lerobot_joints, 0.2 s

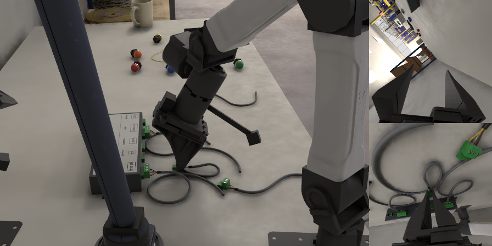R joints 44 5 125 32 66 -48, 259 -52 869, -8 49 -87, -99 -12 2, 9. L joints -36 -82 169 23 51 28, 268 300 960, 96 -7 -27, -12 76 -63, 75. Camera -453 -134 1346, 87 9 -48, 9 -100 -3
{"right_j1.pos": 44.3, "right_j2.pos": 4.5, "right_j3.pos": 125.0, "right_j4.pos": 32.4, "right_j5.pos": 66.3, "right_j6.pos": -48.3, "right_grip.pos": 12, "left_j1.pos": -36.3, "left_j2.pos": -82.3, "left_j3.pos": 169.2, "left_j4.pos": 23.5, "left_j5.pos": 51.1, "left_j6.pos": 28.1, "left_grip.pos": 100}

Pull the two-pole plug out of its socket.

{"right_j1.pos": 44.2, "right_j2.pos": 4.3, "right_j3.pos": 125.6, "right_j4.pos": 31.2, "right_j5.pos": 65.4, "right_j6.pos": -48.6, "right_grip.pos": 0, "left_j1.pos": -36.3, "left_j2.pos": -82.3, "left_j3.pos": 169.2, "left_j4.pos": 23.5, "left_j5.pos": 51.1, "left_j6.pos": 28.1, "left_grip.pos": 100}
